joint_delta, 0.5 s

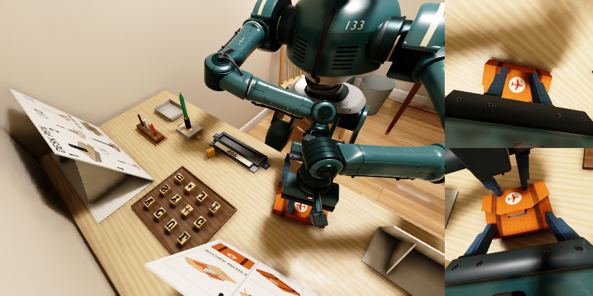R joints 84 -1 -106 104 -141 80 99, 422 117 40, 62 18 -76, 28 -96 0, 96. L joints 71 32 -74 91 -106 95 71, 496 142 44, 1 0 -100, 27 -96 0, 42. Torso joints 335. Base. Camera 803 174 570, -52 -46 -72, -60 79 -8

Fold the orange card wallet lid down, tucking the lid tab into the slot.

R496501497494501494498500 L493506493517477485510501
